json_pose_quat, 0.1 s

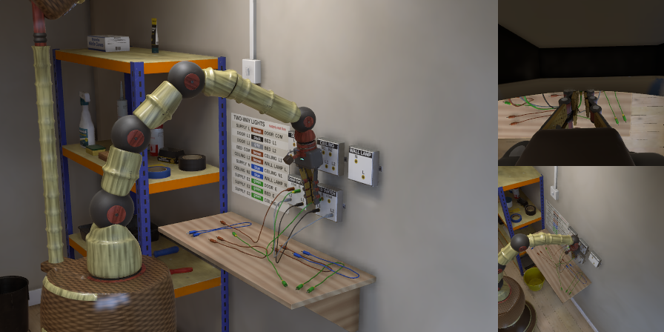R 616 -350 215, 18 -7 -98, -34 -94 0, 10. Base. Camera -1266 -1382 854, 80 55 -24, 57 -82 0
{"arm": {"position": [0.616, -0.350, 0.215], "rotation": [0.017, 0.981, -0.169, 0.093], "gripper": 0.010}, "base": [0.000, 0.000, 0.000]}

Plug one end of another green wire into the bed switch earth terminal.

{"arm": {"position": [0.617, -0.351, 0.222], "rotation": [0.020, 0.980, -0.170, 0.098], "gripper": 0.005}}
